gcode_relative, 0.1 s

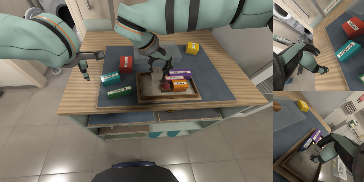R 525 -109 104, 0 0 -100, 2 -100 0, 34, tips 13 15 104, 18 61 105, 4 62 105. L 520 162 111, 0 0 -100, -94 -35 0, 53, tips 13 -7 105, 18 -72 106, 3 -72 105. Base. Head -3 39. Camera 235 -4 404, 55 -4 -84, -5 -100 2

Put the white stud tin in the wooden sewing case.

T1 G91 G1 X-0.4 Y-0.1 Z-1.3 A0.2 B0.0 C0.0 S19.1
T2 G91 G1 X0.0 Y0.0 Z0.0 A0.0 B0.0 C0.0 S52.8
